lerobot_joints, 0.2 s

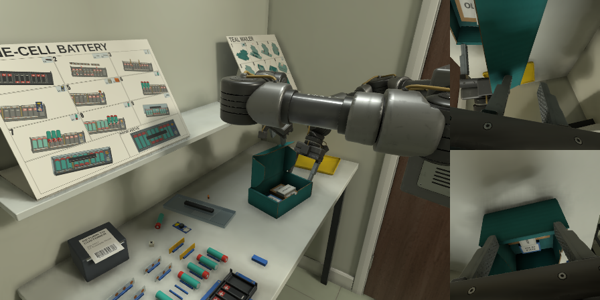R joints 78 28 -99 92 -50 3 63, 528 -74 74, 0 50 -87, -100 0 0, 83. L joints 91 23 -91 97 -52 -5 66, 589 9 232, 26 -54 -80, 95 -1 32, 39. Torso joints 772. Base. Camera -10 840 613, 67 -63 -39, -68 -73 0
{"right_j1.pos": 78.4, "right_j2.pos": 27.5, "right_j3.pos": -99.0, "right_j4.pos": 92.4, "right_j5.pos": -49.5, "right_j6.pos": 2.7, "right_j7.pos": 62.5, "right_grip.pos": 75, "left_j1.pos": 90.9, "left_j2.pos": 23.3, "left_j3.pos": -91.4, "left_j4.pos": 97.2, "left_j5.pos": -52.1, "left_j6.pos": -5.2, "left_j7.pos": 66.4, "left_grip.pos": 35, "t1.pos": 772.5, "forward.pos": 0.0, "left.pos": 0.0, "turn_left.pos": 0.0}

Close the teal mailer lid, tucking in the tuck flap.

{"right_j1.pos": 77.7, "right_j2.pos": 26.3, "right_j3.pos": -100.1, "right_j4.pos": 90.5, "right_j5.pos": -49.8, "right_j6.pos": 2.5, "right_j7.pos": 61.4, "right_grip.pos": 75, "left_j1.pos": 87.8, "left_j2.pos": 24.4, "left_j3.pos": -92.1, "left_j4.pos": 103.7, "left_j5.pos": -52.7, "left_j6.pos": -7.1, "left_j7.pos": 71.7, "left_grip.pos": 36, "t1.pos": 770.9, "forward.pos": 0.1, "left.pos": 0.0, "turn_left.pos": 0.0}
